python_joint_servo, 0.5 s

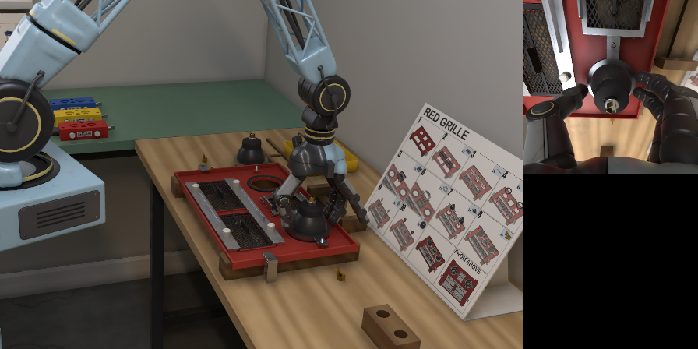R joints 14 35 -2 116 2 28 0, 619 -165 37, 0 -1 -100, 95 -31 0, 80, tips 0 -52 176, 30 48 178, 0 51 178, -30 108 170. Torso joints 488. Camera -332 -1118 728, 59 70 -41, 78 -62 6
arm.servo_j([0.251, 0.614, -0.042, 2.027, 0.041, 0.496, -0.007])
arm.gripper.move(0.080)
arm.move_thumb(0.000, -0.052, 0.176)
arm.move_index(0.030, 0.048, 0.178)
arm.move_middle(0.000, 0.051, 0.178)
arm.move_ring(-0.030, 0.108, 0.170)
torso.move(0.488)

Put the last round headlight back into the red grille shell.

arm.servo_j([0.251, 0.614, -0.042, 2.026, 0.041, 0.497, -0.007])
arm.move_thumb(0.000, -0.053, 0.176)
arm.move_index(0.030, 0.051, 0.178)
arm.move_ring(-0.030, 0.124, 0.157)
